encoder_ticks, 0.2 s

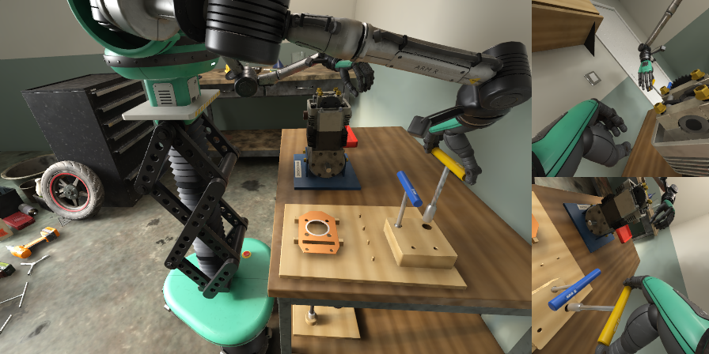R joints 80 38 -96 45 137 -60 -118, 632 -260 987, 43 5 -90, -15 99 -1, 96, tips 23 -9 120, 22 117 119, 5 120 124, -15 130 111, -34 115 94. L joints 18 23 0 93 84 -67 -60, 534 166 1041, 32 -49 -81, -42 69 -59, 16, tips 15 -31 124, 21 -62 125, 4 -62 125, -12 -63 122, -28 -65 109. Torso joints 377. Base. Camera 313 -736 1242, -11 85 -51, 99 9 -6
2964,2485,960,2562,3605,1364,704,96,23,-9,120,22,117,119,5,120,124,-15,130,111,-34,115,94,2254,2312,2050,3104,3006,1288,1363,16,15,-31,124,21,-62,125,4,-62,125,-12,-63,122,-28,-65,109,377,0,0,2048

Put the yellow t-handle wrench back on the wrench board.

2948,2477,966,2546,3604,1368,691,96,22,6,122,22,118,119,6,104,128,-16,130,111,-34,116,93,2253,2312,2050,3106,3006,1288,1363,16,15,-31,124,21,-62,125,4,-62,125,-12,-62,122,-28,-64,109,377,0,0,2048
